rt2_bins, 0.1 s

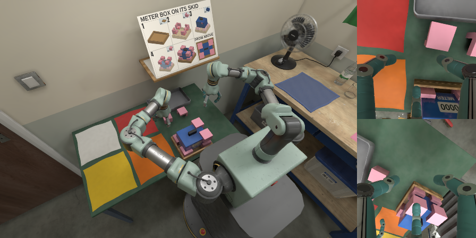R 487 -137 200, 0 0 -100, -100 1 0, 70, tips 0 -43 146, 38 21 146, -37 21 147. L 557 155 111, 9 1 -100, 56 -83 4, 82, tips 0 49 146, 43 -25 147, -42 -24 147. Base. Camera -45 387 993, 51 -29 -81, -50 -87 0

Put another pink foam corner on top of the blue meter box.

0 128 128 128 128 128 128 130 128 128 128 128 128 128 128 128 128 131 120 123 129 128 120 102 128 128 128 128 128 128 128 128 128 128 128 128
